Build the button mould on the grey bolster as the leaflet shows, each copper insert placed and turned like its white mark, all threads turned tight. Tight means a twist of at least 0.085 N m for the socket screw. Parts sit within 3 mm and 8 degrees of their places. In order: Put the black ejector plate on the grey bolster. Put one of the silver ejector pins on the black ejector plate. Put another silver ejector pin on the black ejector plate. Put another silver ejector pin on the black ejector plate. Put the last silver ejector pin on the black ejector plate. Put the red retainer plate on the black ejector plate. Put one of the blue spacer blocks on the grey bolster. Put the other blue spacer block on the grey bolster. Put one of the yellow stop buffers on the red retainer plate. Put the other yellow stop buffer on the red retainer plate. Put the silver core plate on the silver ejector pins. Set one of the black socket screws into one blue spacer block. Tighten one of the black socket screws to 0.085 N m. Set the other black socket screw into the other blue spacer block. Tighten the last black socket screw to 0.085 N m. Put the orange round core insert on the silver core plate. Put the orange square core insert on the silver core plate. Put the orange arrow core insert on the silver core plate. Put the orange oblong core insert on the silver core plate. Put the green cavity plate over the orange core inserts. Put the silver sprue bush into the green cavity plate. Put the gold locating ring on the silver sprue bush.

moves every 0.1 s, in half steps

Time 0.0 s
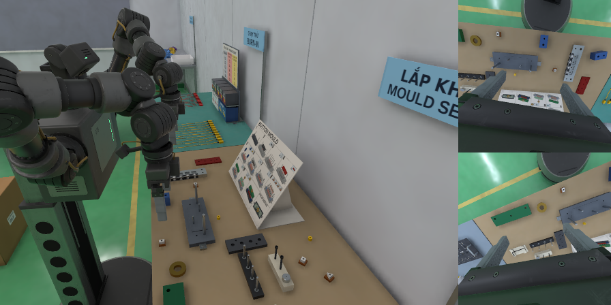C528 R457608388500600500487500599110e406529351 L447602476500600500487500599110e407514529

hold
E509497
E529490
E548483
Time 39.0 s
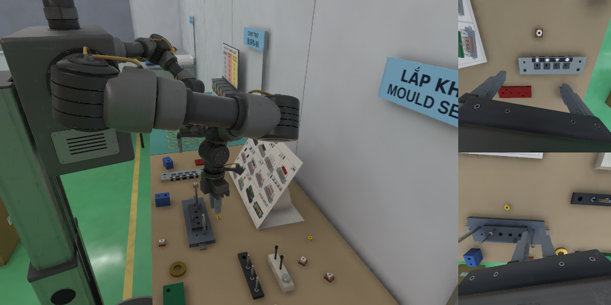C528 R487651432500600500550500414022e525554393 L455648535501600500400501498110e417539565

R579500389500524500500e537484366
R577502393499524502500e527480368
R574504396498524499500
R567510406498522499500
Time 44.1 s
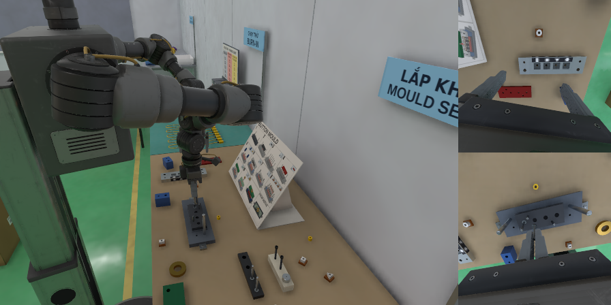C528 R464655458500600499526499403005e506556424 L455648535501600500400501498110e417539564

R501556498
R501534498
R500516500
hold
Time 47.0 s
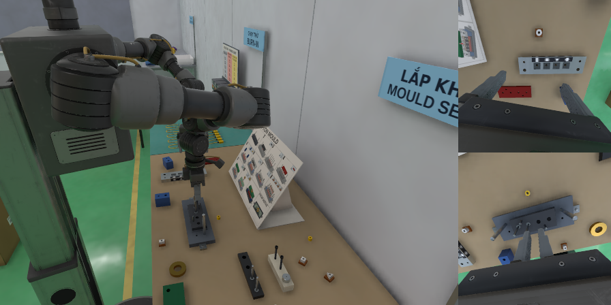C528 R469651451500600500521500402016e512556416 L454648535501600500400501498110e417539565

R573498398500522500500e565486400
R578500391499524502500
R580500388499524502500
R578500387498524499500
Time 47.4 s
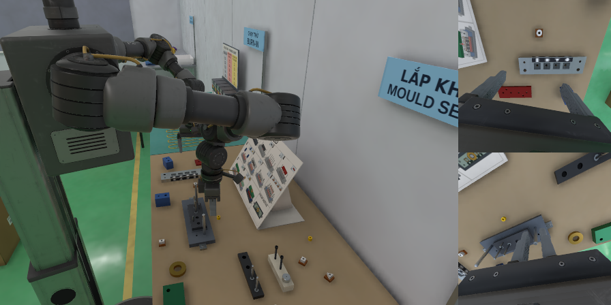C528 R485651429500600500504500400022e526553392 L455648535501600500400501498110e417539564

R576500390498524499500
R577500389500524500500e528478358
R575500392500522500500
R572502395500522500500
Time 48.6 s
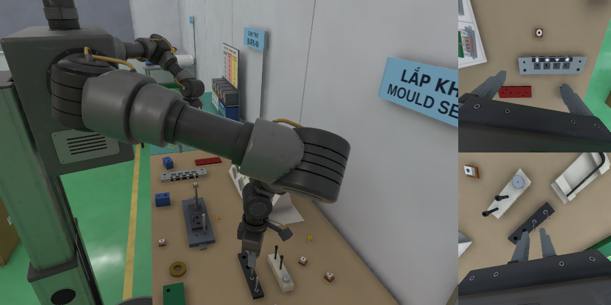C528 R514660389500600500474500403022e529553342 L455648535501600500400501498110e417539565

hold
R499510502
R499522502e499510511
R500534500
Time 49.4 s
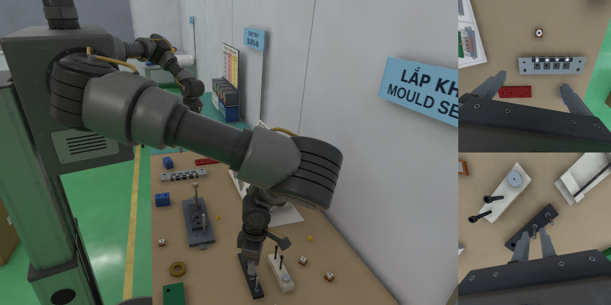C528 R514669389500600500474500403022e528558344 L455648535501600500400501498110e417539564

hold
hold
R500500500500500500478
hold
hold
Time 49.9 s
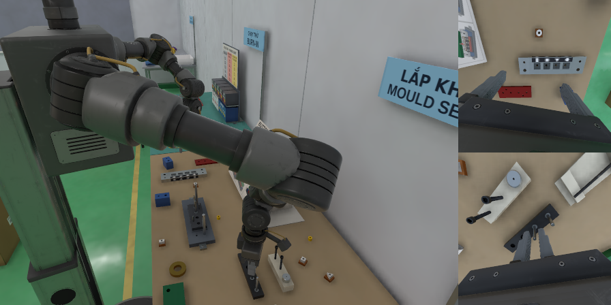C528 R514669389500600500474500403010e528558344 L455648535501600500400501498110e417539564

hold
hold
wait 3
R498484499
R498464499
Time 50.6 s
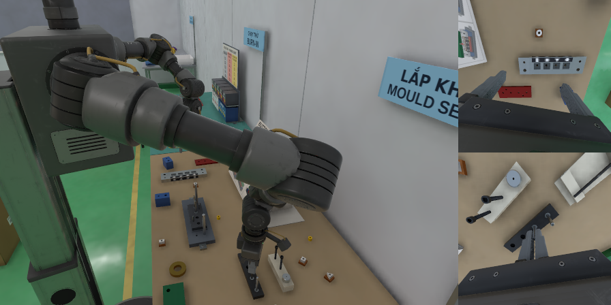C528 R514668389500600500475500403005e528558344 L455648535501600500400501498110e417539564

R500432500
R498408504
R488400516e515434510
R476408531e518438531
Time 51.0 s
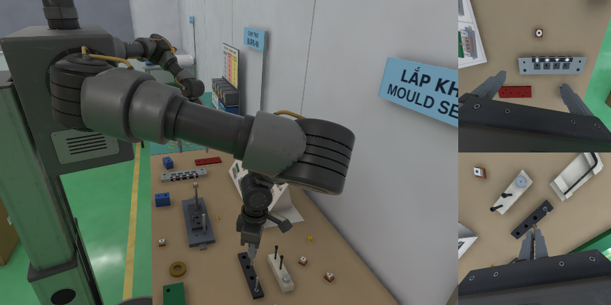C528 R513651390500600501474501403005e530547342 L455648535500600500400500498110e417539564

R461432552
R446452574
R433476590
R424492601
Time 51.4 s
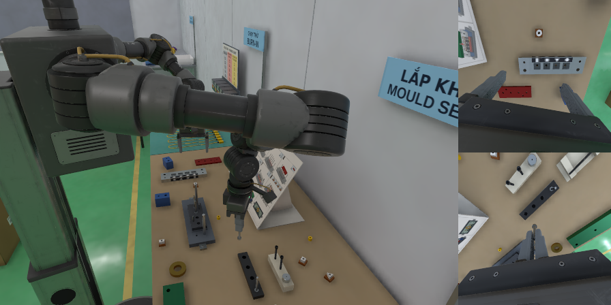C528 R503640404500600500474500403005e533542360 L455648535500600500400500498110e417539564

R419500605e486512656
R419500605
R419498605
R418498602
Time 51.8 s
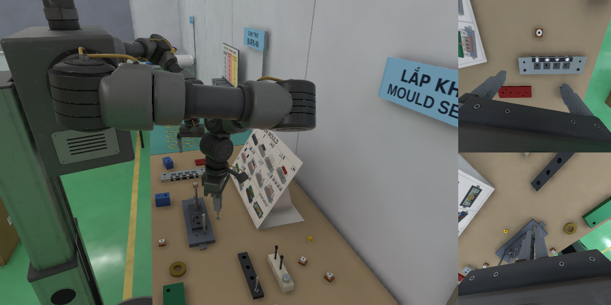C528 R486640426500600500474500403005e528545391 L455648535501600500400501498110e417539565

R422500600
R427502593e439488619
R440506577e442482601
R455514560
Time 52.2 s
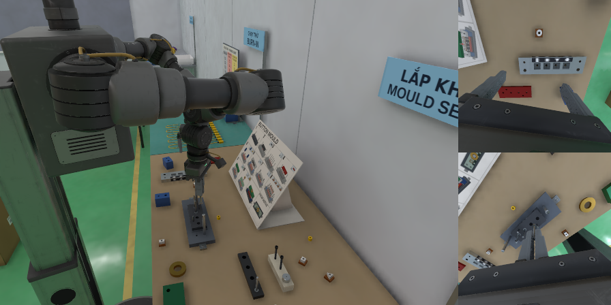C528 R471641445500600500475500403005e516544416 L455648535501600500400501498110e417539565

R472540535
R488564516
R498578504e483572494
R500574500
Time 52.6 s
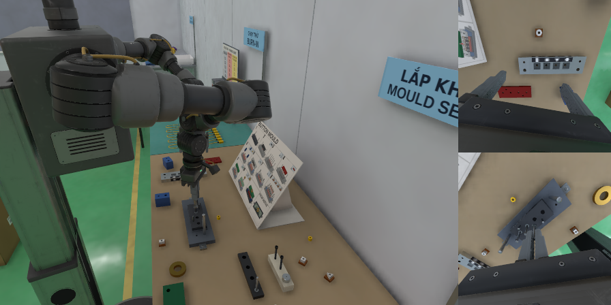C528 R466652450500600500474500403005e510554419 L455648535501600500400501498110e417539565

R501556498
R500536500
R498516499
hold
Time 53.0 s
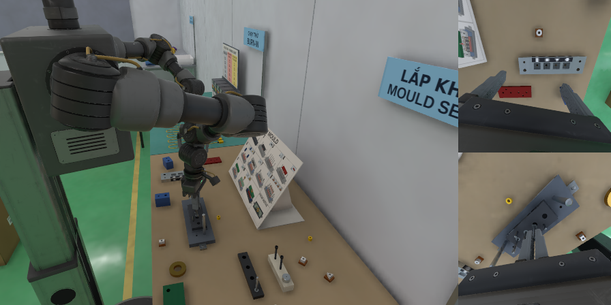C528 R466661450500600500474500403005e509561418 L455648535501600500400501498110e417539564

R501500498
hold
hold
R500500500
R503504499
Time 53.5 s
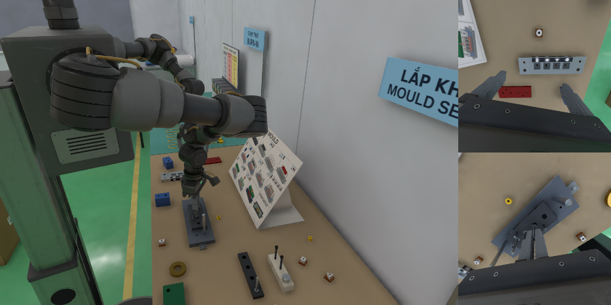C528 R466661450500600500474500403005e509561418 L455648535501600500400501498110e417539564

R503508499
R501508498
R500508500
R500508500
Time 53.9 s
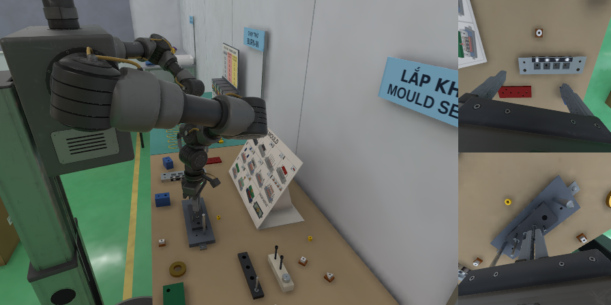C528 R467663450500600500475500403005e508563417 L455648535501600500400501498110e417539565

R500508500
hold
hold
R500500500500500500511 L503500508500488500460
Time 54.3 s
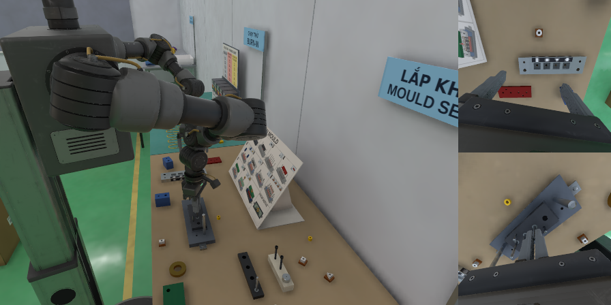C528 R467664450500600500474500403005e508563417 L455648535501600500400501498110e417539564

R500498500 L505502516499474502500
R500484500 L511502532499452502500
R500468500 L518504545500432500500
R505450494501502498500 L520504554500418500500
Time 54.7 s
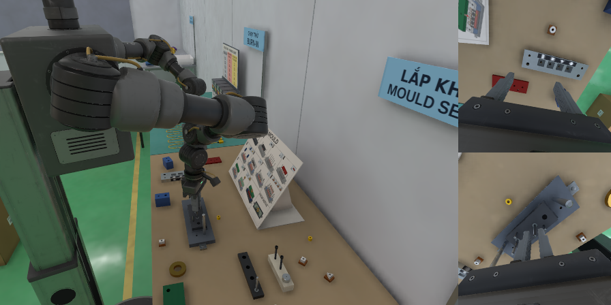C528 R467661450500600500474500403016e509561417 L457648541500600500406500466073e416540565

R511440483501506498500 L521506557500412500500
R525450463500512500500 L520506559502410501500
R542474438499520502506e544474446 L521506557502410501500
R561490412499528502500 L525504559503410499500
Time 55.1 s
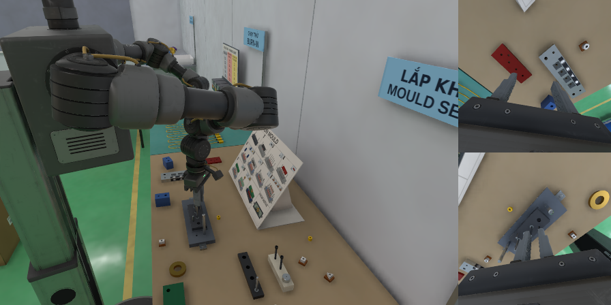C528 R472651443500600501466501406016e516554411 L461650554499600500445499416070e414543565

R574498396500532500500 L524504556501412498500
R578500387500534500500 L522506555500414500500e510510494
R576500386500536500500 L517512551500420500500e515516492
R575500388499536502500 L515532541503436499500
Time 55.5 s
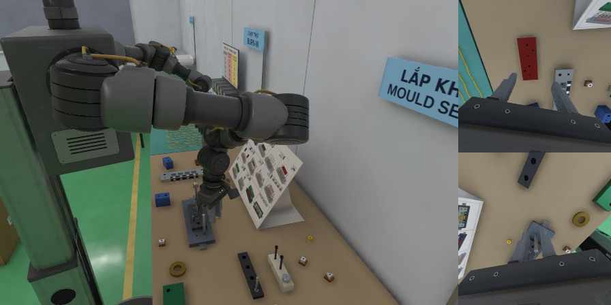C528 R488651420500600501444501417022e528552385 L466651565500600499504499400070e416546564

R575500388497536501500 L510558529503454499500
R577500389498536499500e514478353 L505576516500474500500
R576500390500536500500e501474353 L504582506
R573504393500534500500e491476360 L502566501
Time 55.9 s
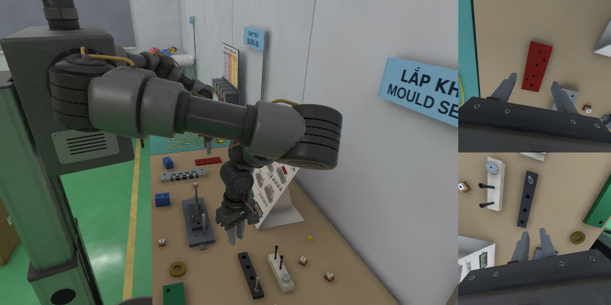C528 R504651397500600500425500434022e532548354 L467666570499600499527499404070e421557559

R566510401500530500500 L500540500503502499500
R552526421500524500500 L498518499
R535538448500516500500
R520540474498508499500 L500502500
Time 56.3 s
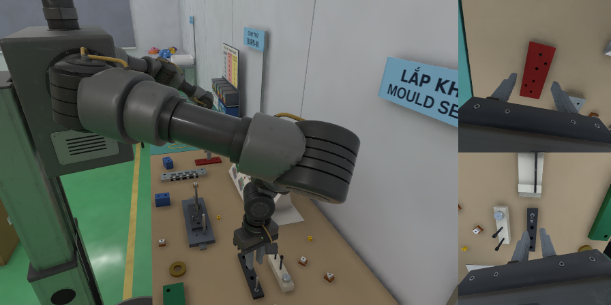C528 R515655381500600500414500449022e528548334 L467671569500600500526500404070e422561557

R509532491
R503518499
hold
hold
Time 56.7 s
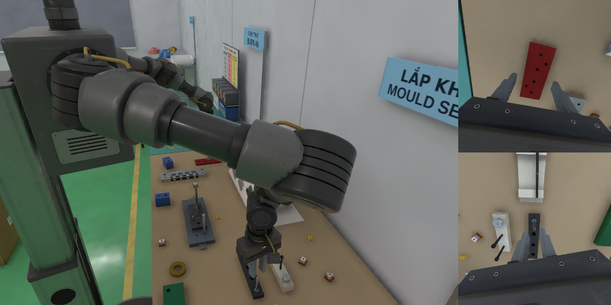C528 R516660380500600500414500450022e527550334 L467671570500600500526500404070e422561557

hold
hold
R502510501
R503520499
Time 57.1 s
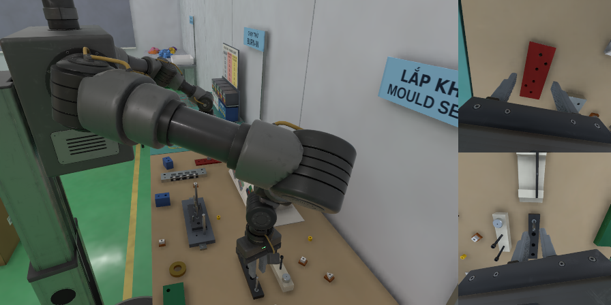C528 R516661380500600500414500449022e527551334 L467671569500600500526500403070e422561557

R501532498
R501538498
R501534498
R500522500
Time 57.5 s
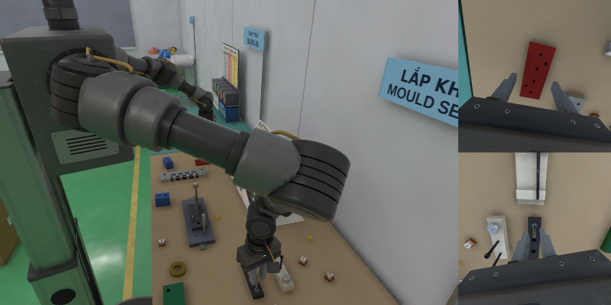C528 R517668379500600499414500450022e527556335 L467671569500600500526500404070e422561557

R499510502
hold
hold
R500500500502502501478
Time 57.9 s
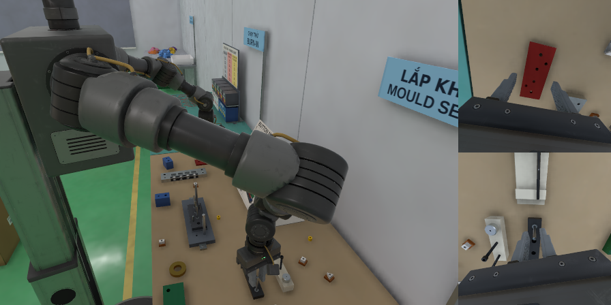C528 R517669379500600500414500449022e526557335 L467671569500600500526500404070e422561557

hold
R501500498500500500500
hold
hold
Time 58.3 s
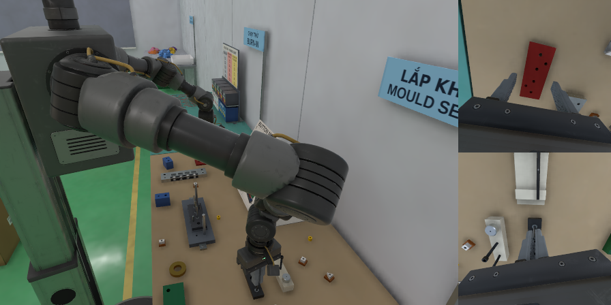C528 R517669379500600500413500450005e526557335 L467671569500600500526500404070e422561557

hold
hold
hold
R500484500e504484500
R500462500
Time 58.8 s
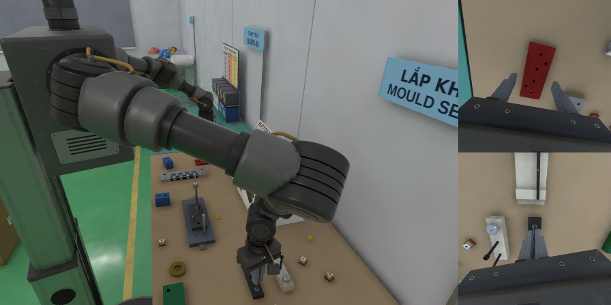C528 R517667379500600500413500450005e527556335 L467671569500600500526500404070e422561557

R499430502
R494406504
R486398515500494500500e511436501
R475408532500488500500e516442526
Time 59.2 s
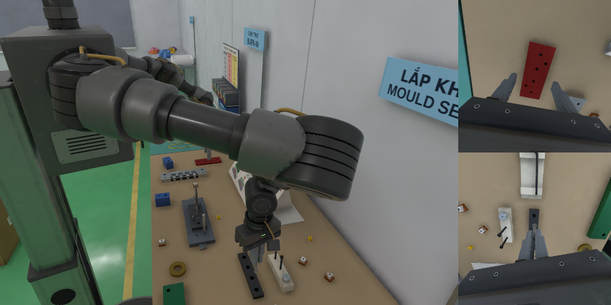C528 R515648381501600501415501448005e528544332 L467671569500600500526500404070e422561557

R459432556499480502500
R445456575497474501500
R432478593497468501500 L501500503
R422492604500464500500e514510652
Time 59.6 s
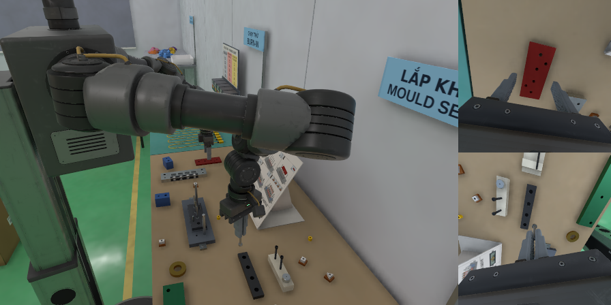C528 R503640398500600500427500432005e533540351 L467671570500600500526500404070e422561557

R418498607500462500500e501516661
R418500607500460500500e488516659
R421500606500462500500e475512655
R421500606502464501500e462510646
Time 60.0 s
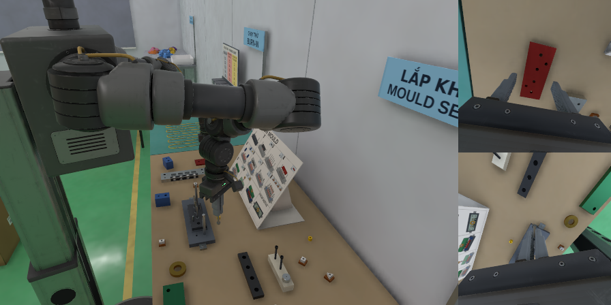C528 R486640420501600500448500414005e530543384 L467671570500600500526500404070e422561557

R420500603502464501500e453508637
R426500595500466500500
R439506579500470500500
R454514562502478501500
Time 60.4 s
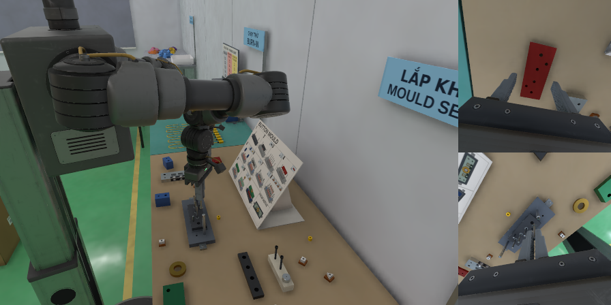C528 R471641439500600500469500405005e519545409 L467671570500600500526500403070e422561557

R473538538502486501500
R487562518
R496576504500498500500
R500578500
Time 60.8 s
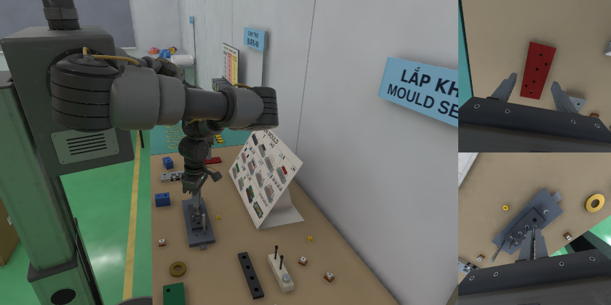C528 R469654442500600499474499403005e514555414 L467671569500600500526500403070e422561557

R501560498
R500538500
R500516500
hold
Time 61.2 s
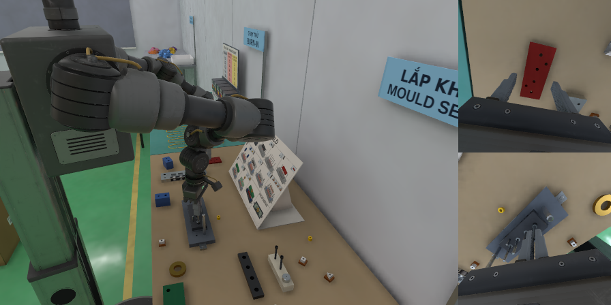C528 R469661442500600500474500403005e513562412 L467671570500600500526500404070e422561557

hold
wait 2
R500502500e498496504
R501506498
R501508498503500499500
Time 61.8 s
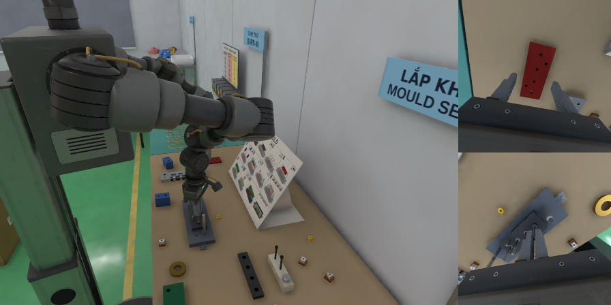C528 R469662442500600500474500403005e512562413 L467671570500600500526500404070e422561557

R498510499
R498508499
R500508500
hold
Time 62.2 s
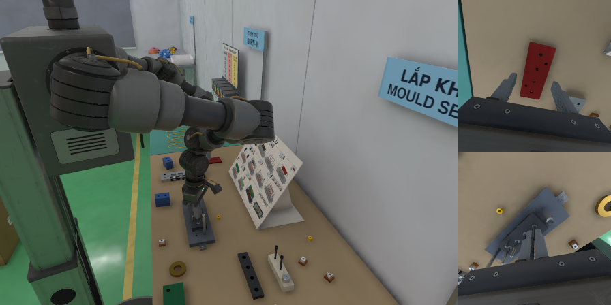C528 R469663442500600501474501404005e512563412 L467671569500600500526500403070e422561557

R500502500
hold
hold
R500500500500500500511
hold
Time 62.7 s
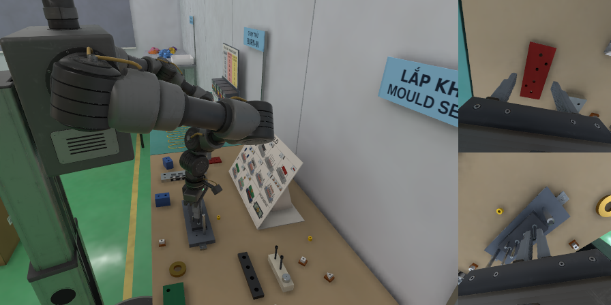C528 R469664442500600501474501404016e512563412 L467671570500600500526500404070e422561557

hold
hold
R500492500
R500476500
R502456496
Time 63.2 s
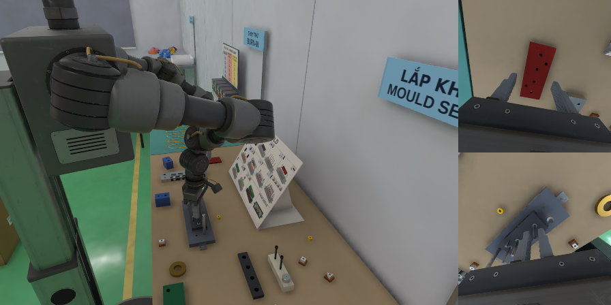C528 R469662442500600501474501403016e513562412 L467671570500600500526500404070e422561557

R505440489
R512442470
R525460445
R541480417e544474433
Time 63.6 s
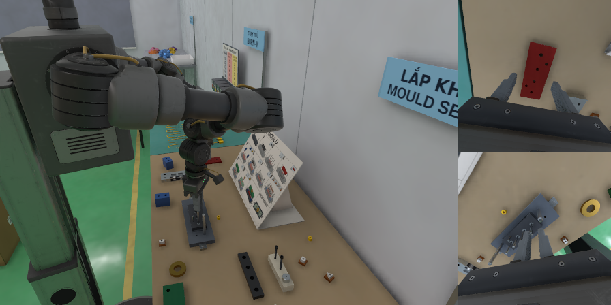C528 R471651437501600501474501403016e518554408 L467671570500600500526500404070e422561557

R553490392
R559492380
R559494375
R559494375 L501504498
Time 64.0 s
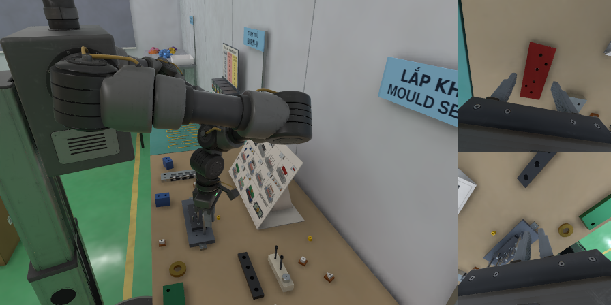C528 R483649413500600501474501404016e529551383 L467671570500600500526500403070e422561557

R557494379 L499512497
R552494390497500501500e505496335 L499524497
R544494406e493494356 L500536500
R534496426e489488392 L500538500
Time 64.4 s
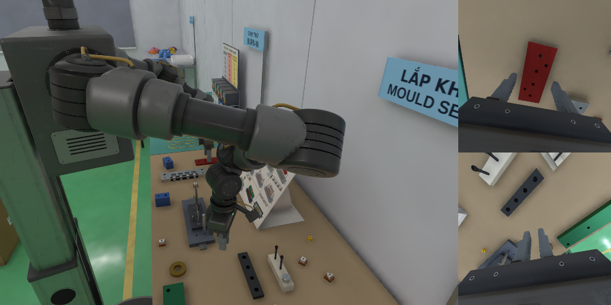C528 R494648390500600500474500404016e531549350 L467676569499600500526500404070e424565555

R524498452 L500528500
R511498477 L499516502500500500471
hold
R501500498
